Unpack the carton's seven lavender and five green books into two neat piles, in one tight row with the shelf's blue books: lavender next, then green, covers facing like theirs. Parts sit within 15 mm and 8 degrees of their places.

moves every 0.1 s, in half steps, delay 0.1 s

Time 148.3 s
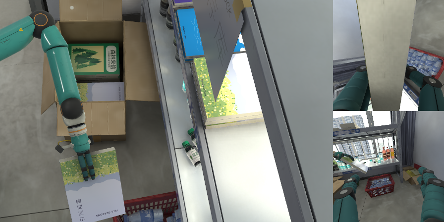C564 R346900284600507501501509400126t500425646i512574647m488574647e243914340 L465911383524554420484584552019t500535645i512499644m488500646e422859500

B499495490
hold
hold
hold
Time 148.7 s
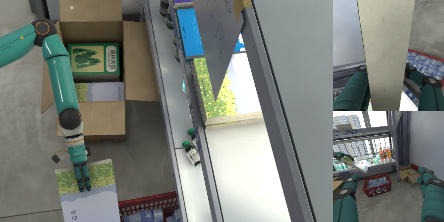C564 R341900282600507498498509400126t500425646i512574647m488574647e238914340 L463911377522554419485584552019t500536645i512499644m488500646e424859492

hold
L500490503499498499500i500518488m500523484
L507454510492486497500
L512416516485474492500
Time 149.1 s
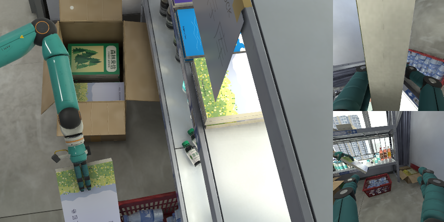C564 R341900282600507498498509400126t500425646i512574647m488574647e238914340 L463910377524554419484584552019t500536645i512499644m488500646e424858492

L512398519483468491500
L513400520483466491500
L515398519482468489500
L515396519482468489500
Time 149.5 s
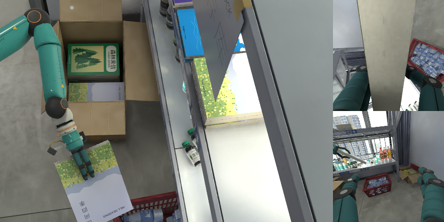C564 R341900282600507498498509400126t500425646i512574647m488574647e238914340 L466889382545543422479590538019t500536645i512499644m488501646e419854498

L515396519482468489500
L513396518484468488500
L513396518485468487500
L513398518487468485500
